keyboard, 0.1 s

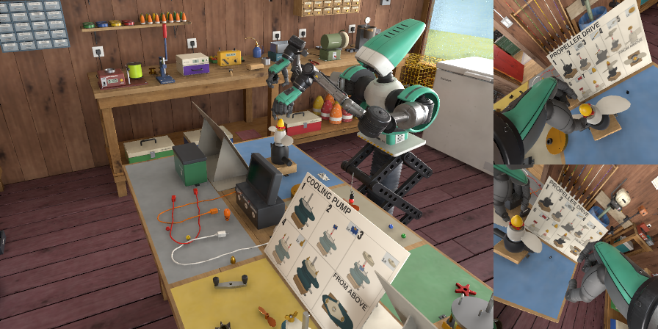R 140 515 1768, 1 100 0, -91 1 -41, 25, tips 16 19 107, 17 75 108, 6 44 74, -10 40 66, -21 39 59. L 143 573 1547, -5 99 13, 92 0 40, 29, tips 16 -16 124, 15 -77 126, 6 -43 74, -10 -40 66, -21 -40 59. Base. Camera 1657, -1 46 89, 100 1 0

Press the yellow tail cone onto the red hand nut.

L> d14 r9 s12 k1 x1
